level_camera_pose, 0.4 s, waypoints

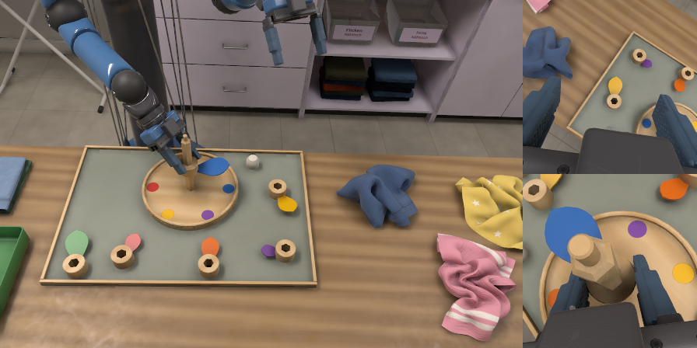R -136 803 708, 59 73 -36, -52 0 -85, 46. L 112 532 788, 29 73 -61, -90 0 -43, 94. Base. Camera 927, 4 76 64, 100 -6 0
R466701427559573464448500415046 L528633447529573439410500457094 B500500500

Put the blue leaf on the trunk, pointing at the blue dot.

R466717427558573464447500415036
